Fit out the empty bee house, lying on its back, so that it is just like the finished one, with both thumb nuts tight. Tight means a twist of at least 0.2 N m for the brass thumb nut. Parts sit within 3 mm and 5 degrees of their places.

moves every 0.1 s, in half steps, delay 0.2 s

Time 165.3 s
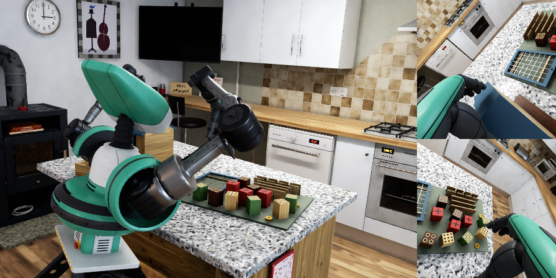C513 R517569576500600499586500550096t515488623i521606624m504606625r487607622l472604602e523545486 L443573668500600500413500450096t515512623i521394624m504394625r487393622l472396602e371588638

hold
R498496499 L498496499
R498486499e501496503 L498486499e502492501
R498472499e501486503 L499474497e502480501
R497462496501500498500e499474502 L499462497501500498500e498466499
R497456496e496466500 L496454498e496456498
R496448498e492462503 L496448498e500450500
R500450500e492462503 L498450499e500452500
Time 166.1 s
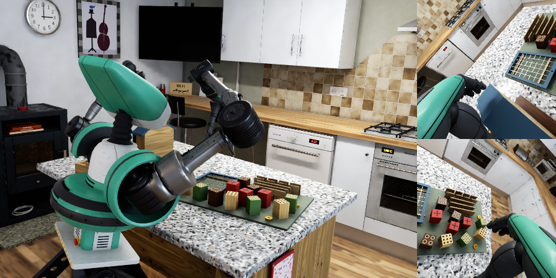C513 R517563576501600500586499550096t515488623i521606624m504606625r487607622l472604602e523540487 L443566668501600501413501450096t515512623i521394624m504394625r487393622l472396602e372582638

R502456501e494464499 L502456501e496454498
R502460501e494464499 L502460501e493454496
R500462500e495464497 L500464500e493456496
R498460499e495462497 L500460500e493456496
R500458500e493460496 L500456500e495454497
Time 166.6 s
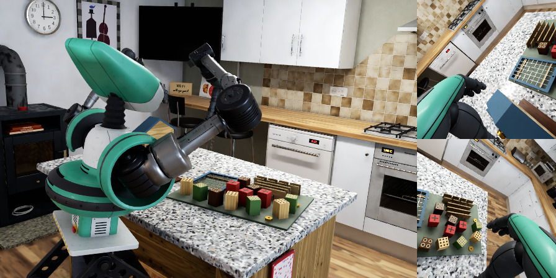C513 R517550576501600500586500550096t515488623i521606624m504606625r487607622l472604602e521530487 L443554668500600501413501450096t515512623i521394624m504394625r487393622l472396602e371569637

R500460500e495460497 L501460498e495454497
R502458501e494460499 L501458498e495452497
R502458501e495460497 L502458501e493452496
R501460498e495460497 L502460501e495452497
R501460498e496462498 L500460500e495454497
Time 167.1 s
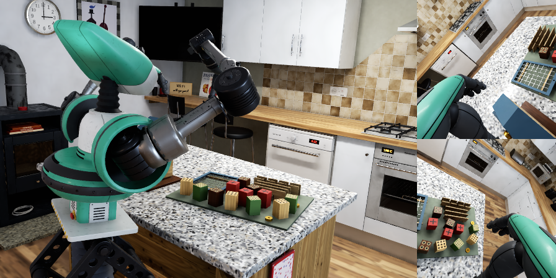C513 R517539576501600500586499550096t515488623i521606624m504606625r487607622l472604602e519519486 L443542668501600501413501450096t515512623i521394624m504394625r487393622l472396602e369556636

R502456501e496460500 L500456500e496452498
R502460501e496460500 L502458501e496454498
R502462501e496462498 L502460501e496456498
R500462500e497464501 L502462501e496456498
R500462500499500502500e499464502 L503462499e496456498
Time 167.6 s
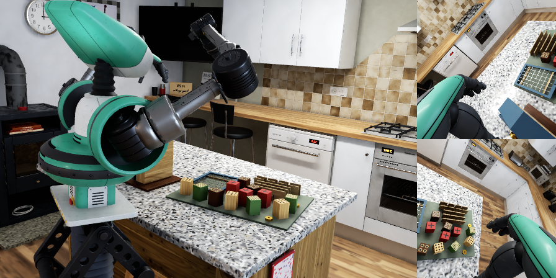C513 R517528576501600500586499550096t515488623i521606624m504606625r487607622l472604602e518509486 L443532668501600501413501450096t515512623i521394624m504394625r487393622l472396602e368544636

R500464500e500464500 L501464498e496458498
R502470501e501466498 L500470500500500500500e496464498
R502480501e503476499 L500480500e498476499
Re504492500
L502498501
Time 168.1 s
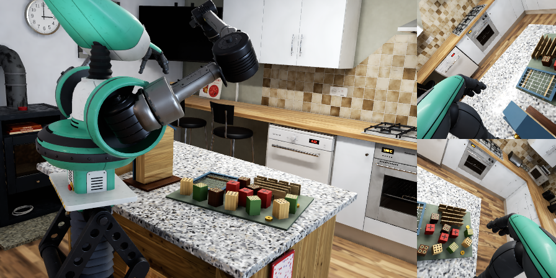C513 R517519576500600499586500550096t515488623i521606624m504606625r487607622l472604602e518500486 L443523668500600501413501450096t515512623i521394624m504394625r487393622l472396602e367534635

hold
hold
hold
hold
B498501499
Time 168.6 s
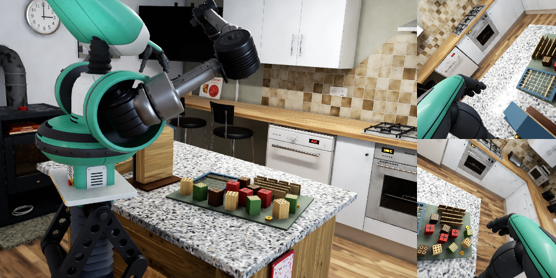C513 R518519576500600499586500550096t515488623i521606624m504606625r487607622l472604602e518500486 L444522668500600501413501450096t515512623i521394624m504394625r487393622l472396602e367534635

B494502495
B489504491
B483506487
L493496496500500500500 B478508483
B473509479
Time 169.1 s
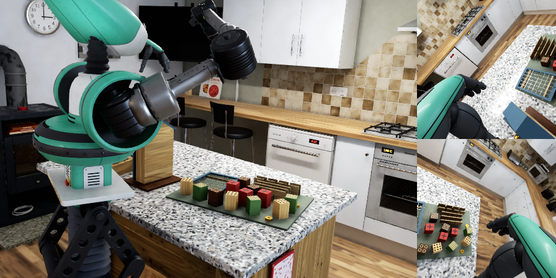C513 R515519574500600499588501548096t515488623i521606624m504606625r487607622l472604602e513500484 L444522667500600501412500452096t515512623i521394624m504394625r487393622l472396602e366534636

L492498498 B469511476
B464513473
B460515469
B457516466
B454517463
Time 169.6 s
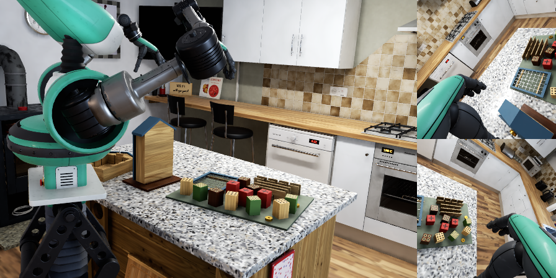C513 R501519562500600499592501540096t515488623i521606624m504606625r487607622l472604602e491500473 L438522661500600501408500460096t515512623i521394624m504394625r487393622l472396602e358534638

B450518461
B447520459
B446521457
B444522456
B442522455
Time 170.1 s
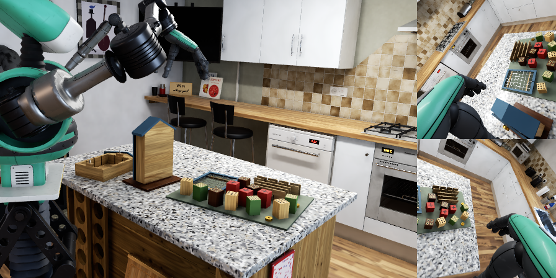C513 R478519546500600499597500526096t515488623i521606624m504606625r487607622l472604602e455500460 L430522654500600501403500474096t515512623i521394624m504394625r487393622l472396602e348534642

B441522454
B442522454
L500498500 B442522454
B442522454
B442522455
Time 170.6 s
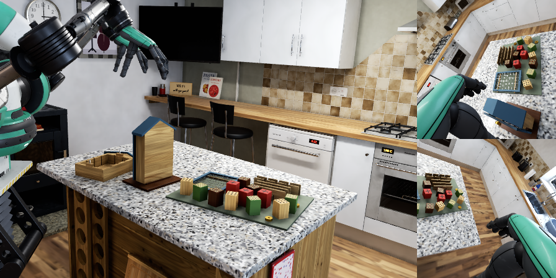C513 R448519533500600500600500509096t515488623i521606624m504606625r487607622l472604602e411500451 L420522647500600501400500491096t515512623i521394624m504394625r487393622l472396602e337534650

B444522456
B446521458
B448519459
B451518462
B454517464
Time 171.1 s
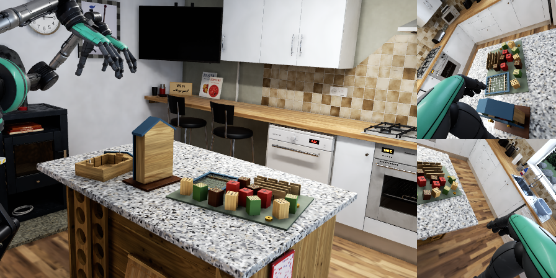C513 R419518526500600499600500493096t515488623i521606624m504606625r487607622l472604602e369500451 L409522643500600500400500507096t515512623i521394624m504394625r487393622l472396602e328533658

B458516467
B462514469
B466513473
B470511477
B474509480
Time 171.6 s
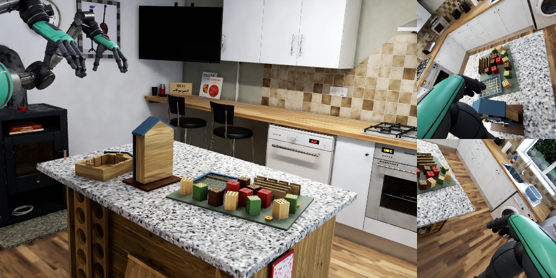C513 R396518523500600499598500481096t515488623i521606624m504606625r487607622l472604602e338500455 L401522641501600500402501519096t515512623i521394624m504394625r487393622l472396602e322533666

B479507484
B484505488
B490503492
B495502496
hold
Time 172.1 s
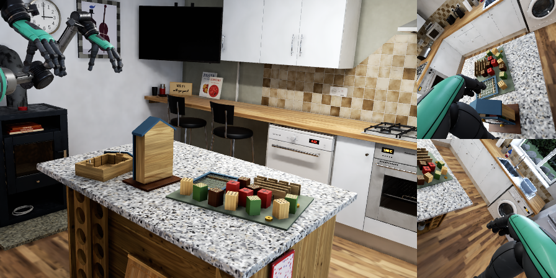C513 R386518523500600499597500476096t515488623i521606624m504606625r487607622l472604602e324500457 L396522640501600500403501524096t515512623i521394624m504394625r487393622l472396602e319533669

hold
hold
hold
hold
hold
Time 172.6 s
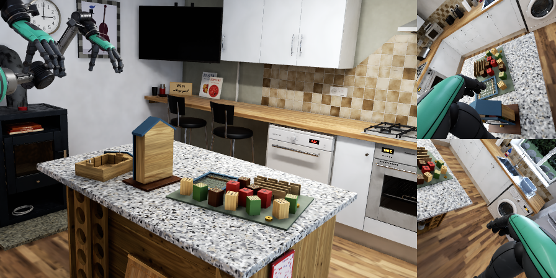C513 R386519523499600499597500476096t515488623i521606624m504606625r487607622l472604602e324500458 L397522640500600500403500525096t515512623i521394624m504394625r487393622l472396602e319533669

hold
hold
hold
Lt500502500i500497499m500499500
Lt500508496i500490495m500494497r500497499l500499499
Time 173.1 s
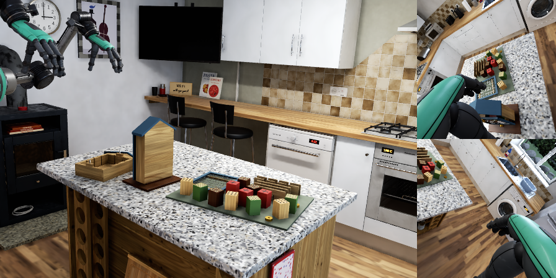C513 R386519523500600499597500476096t515488623i521606624m504606625r487607622l472604602e324500458 L397522640500600500403500525096t515512623i521394624m504394625r487393622l472396602e319533669

Lt500516491i500483489m500487492r500492495l499494496
Lt503519487i500480485m500480486r500482488l498487490
Lt500516488m500486489r500481486l498484486
Lt500509492i500492492m500491493l498486486
Lt497504496i500497497m500495495r500493494l499491490
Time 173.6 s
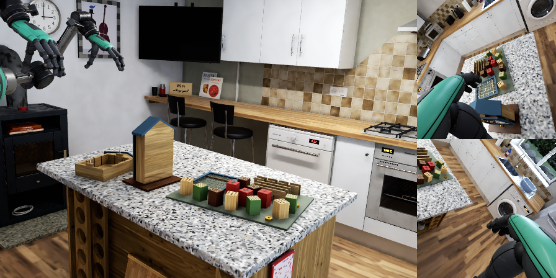C513 R386519523500600499597500476096t515488623i521606624m504606625r487607622l472604602e324500458 L397522640500600500403500525096t517533610i521373610m504375613r487376611l471385594e319533669

Lr500497497
Lt500499500i500501501m500501501r500501501l501501501
L497512512t501494506i500507506m500508507r500508507l502508508
L494532530500502500500t501488510i500512510m500511510r500512510l501512511
L490552548500504500500t500489508i500512509m500512509r500513509l500512510
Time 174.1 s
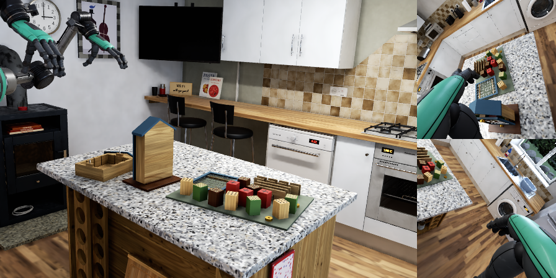C513 R386519523500600500597500476096t515488623i521606624m504606625r487607622l472604602e324500458 L397523641501600500403500524096t515534608i521373609m504373611r487372608l471382591e319535670

L488564561500504500500t500491505i500513508m500512508r500513508l500511507
L487574567500504500500t500494503i500513508m500513507r500512507l500510506
L486578569500506500500i500511507m500512505r500511505l500509505
L486580569t500496502i500511504m500512502r500511502l500505503
L485580566501506503500t500494504i500512502m500511501r500511501l500503502
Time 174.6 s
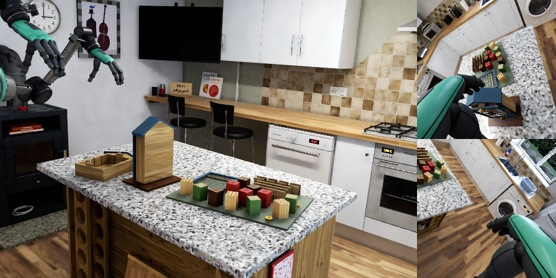C513 R386519523500600499597500476096t515488623i521606624m504606625r487607622l472604602e324500458 L394540657501600500404501528096t515520618i521393623m504393625r487393621l472400605e316554668

L486580565502506501500t500492504i500508501m500511500r500511500l500503501e475550488
L487582563500506500500t500492504i500505500m500505500r500505500l500503501e470544488
L487584563500506500500t500489503i500504500m500504500r500504500
L487584563500506500500t500490502l500501501
L489586559502506501500i500502500
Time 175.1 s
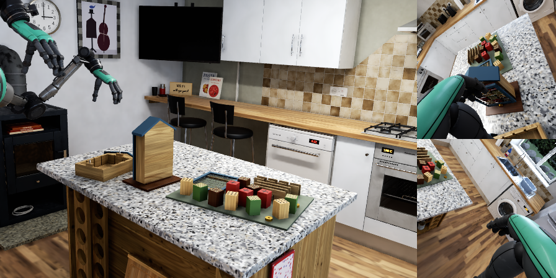C513 R386518523500600500597500476096t515488623i521606624m504606625r487607622l472604602e324500458 L390562674500600499406501533088t515509624i521406625m504407625r487406622l472406607e309568664

L489588555502506501500t500496500
L490590553500506500500t500497500
L489592550500506500500t500497500
L491594547500508500500t500499500i500501500
L492596543500508500500t500493501i500505501m500503500
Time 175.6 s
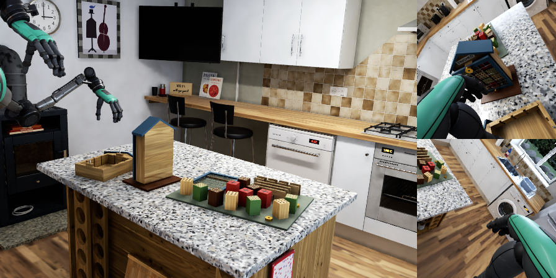C513 R386519523500600500597500476096t515488623i521606624m504606625r487607622l472604602e324500458 L387586689500600499408500539077t515500625i521408625m504408625r488408622l472406608e305576661

L492596539503508499500t500499500i500501500m500501500
L493598532503508499500t500496500i500502500m500501500
L495596524500506500500t500505499i500497499m500498500
L496590518500504500500t500502499
L497576510i500498500m500499500
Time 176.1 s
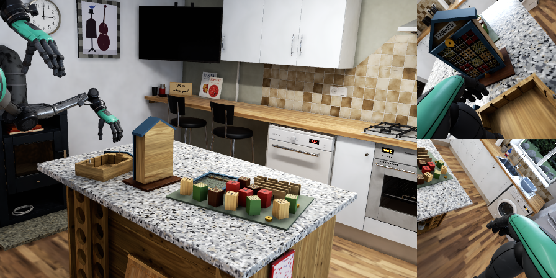C513 R386519523500600499597500476096t515488623i521606624m504606625r487607622l472604602e324500458 L385612699500600499411500545072t515497625i521410626m504409625r488408622l472406608e305579659

L499560506
L499536502
L500514500
hold
hold
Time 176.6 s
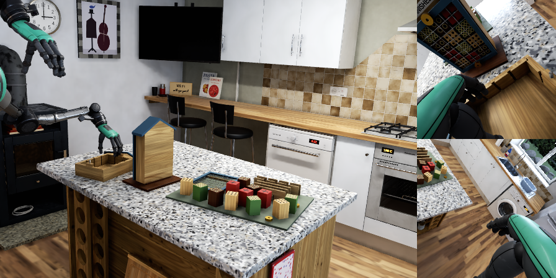C513 R386519523500600499597500476096t515488623i521606624m504606625r487607622l472604602e324500458 L385626701500600499411500546075t515499624i521408626m504408625r488408622l472406608e306581657

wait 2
L499520502t500503500i500496500m500496500r500496500l500497499
L499542502502500501500t500509500i500491500m500491500r500491500l500493497
L499552502t500513499i500490500m500486500r500487500l500490495
L499550502t500516495i500485495m500484496r500484496l500490494
L500540500t500515493i500486493m500486494r500488495l500488492
